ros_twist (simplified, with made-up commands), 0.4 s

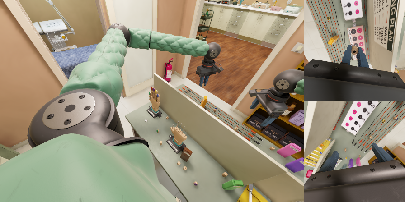R 755 41 1189, 5 -4 -100, 66 75 0, 96. L 757 369 1177, -5 -12 -99, -92 39 0, 17. Base. Head 53 46. Camera 116 70 1676, 41 55 -73, 80 -60 -1

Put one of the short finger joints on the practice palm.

right_twist: {linear: {x: 0.180, y: -0.156, z: -0.023}, angular: {x: -0.04, y: -0.02, z: -0.43}}
right_gripper: {position: 0.096}
left_twist: {linear: {x: -0.204, y: -0.106, z: 0.049}, angular: {x: -0.01, y: -0.02, z: 0.25}}
left_gripper: {position: 0.000}
cmd_vel: {linear: {x: 0.000, y: 0.000}, angular: {z: 0.000}}
head: {pan: 0.00, tilt: 0.00}
